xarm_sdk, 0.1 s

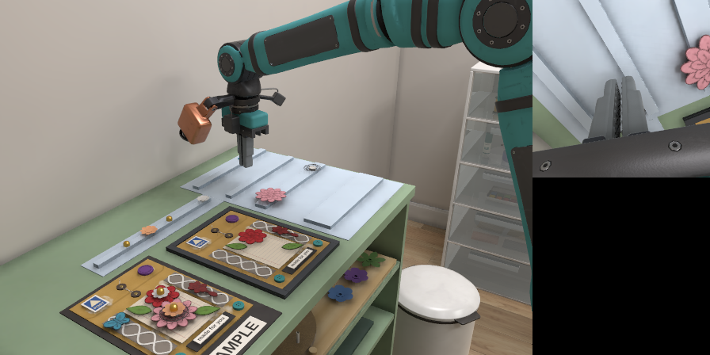R 753 -275 50, 0 1 -100, -89 46 1, 4. Camera 290 671 494, 36 -83 -42, -92 -39 -2
arm.set_servo_cartesian([753.0, -274.8, 50.2, 179.6, 0.5, -117.1])
arm.set_gripper_position(34)

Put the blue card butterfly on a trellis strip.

arm.set_servo_cartesian([787.7, -340.5, 48.4, 180.1, 0.1, -111.1])
arm.set_gripper_position(55)
